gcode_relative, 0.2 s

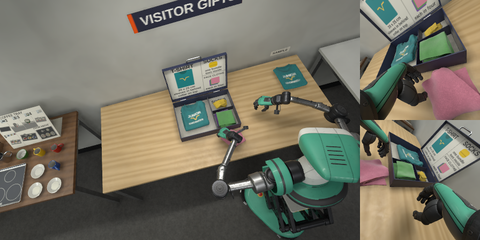R 554 75 945, 5 7 -100, 63 77 8, 29, tips 15 25 124, 20 69 125, 4 69 125, -13 69 122, -28 71 109. L 450 352 871, -2 -1 -100, -93 -38 3, 34, tips 15 -22 124, 21 -71 125, 4 -72 125, -12 -72 122, -27 -74 110. Base. Camera -97 583 2270, 48 4 -87, -21 -96 -16

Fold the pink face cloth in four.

T1 G91 G1 X0.0 Y0.0 Z0.0 A0.0 B0.0 C0.0 S28.4
T2 G91 G1 X-1.4 Y1.2 Z-5.0 A0.0 B0.0 C0.9 S33.6
